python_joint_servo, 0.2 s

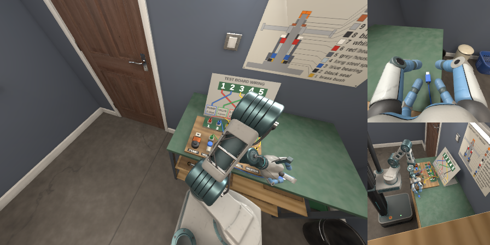R joints -64 88 30 148 55 -28 -155, 335 -217 79, 14 -86 -49, -75 23 -62, 51, tips 0 -35 157, 34 0 158, 0 35 157, -35 0 157. Torso joints 561. Base. Head 20 52. Camera 11 188 706, 58 21 -79, 33 -94 0
arm.servo_j([-1.109, 1.535, 0.525, 2.579, 0.958, -0.482, -2.706])
arm.gripper.move(0.051)
arm.move_thumb(0.000, -0.035, 0.157)
arm.move_index(0.034, 0.000, 0.158)
arm.move_middle(0.000, 0.035, 0.157)
arm.move_ring(-0.035, 0.000, 0.157)
torso.move(0.561)
base.move(0.000, 0.000, 0.000)
head.move(0.341, 0.909)

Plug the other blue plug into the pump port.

arm.servo_j([-1.058, 1.586, 0.641, 2.560, 0.950, -0.672, -2.724])
arm.gripper.move(0.041)
arm.move_thumb(0.000, -0.030, 0.157)
arm.move_index(0.029, 0.000, 0.158)
arm.move_middle(0.000, 0.030, 0.157)
arm.move_ring(-0.031, 0.000, 0.157)
